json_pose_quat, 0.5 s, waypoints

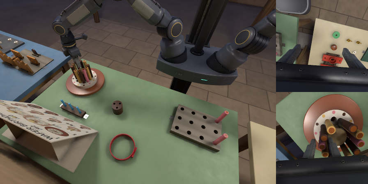R 302 -680 125, 0 0 -100, 54 84 0, 32. L 330 438 265, 0 0 -100, 0 100 0, 110. Base. Camera 813 -168 659, -61 -16 -78, -28 96 3
{"right": {"position": [0.302, -0.680, 0.125], "rotation": [0.001, 0.280, 0.960, 0.000], "gripper": 0.032}, "left": {"position": [0.330, 0.438, 0.265], "rotation": [0.001, 0.000, -1.000, 0.000], "gripper": 0.110}, "base": [0.000, 0.000, 0.000]}

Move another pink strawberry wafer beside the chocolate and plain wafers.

{"right": {"position": [0.305, -0.650, 0.189], "rotation": [0.001, 0.284, 0.959, -0.001]}, "left": {"position": [0.331, 0.437, 0.265], "rotation": [0.000, 0.000, -1.000, 0.000]}}
